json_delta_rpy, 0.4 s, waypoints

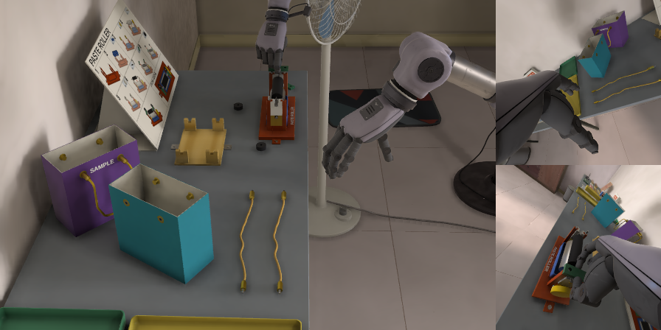R 391 -399 113, 1 1 -100, 45 89 2, 6, tips 16 31 108, 22 60 110, 5 45 63, -12 43 56, -28 40 51. L 400 320 287, 0 0 -100, -100 0 0, 96, tips 15 12 123, 26 -105 124, 5 -106 125, -16 -106 122, -40 -102 103. Base. Camera 787 1354 1041, -14 -81 -57, -98 19 -3

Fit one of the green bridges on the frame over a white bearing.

{"right": {"position": {"x": 0.0, "y": 0.0, "z": -8.1}, "grip": 0.00, "thumb": {"thumb_x": 0.9, "thumb_y": 8.1, "thumb_z": -3.1}, "index": {"index_x": -1.0, "index_y": -9.0, "index_z": -5.0}, "middle": {"middle_x": 0.0, "middle_y": 0.0, "middle_z": 0.6}, "ring": {"ring_x": 0.2, "ring_y": 0.1, "ring_z": 0.0}, "little": {"little_x": 0.2, "little_y": 0.1, "little_z": 0.0}}}
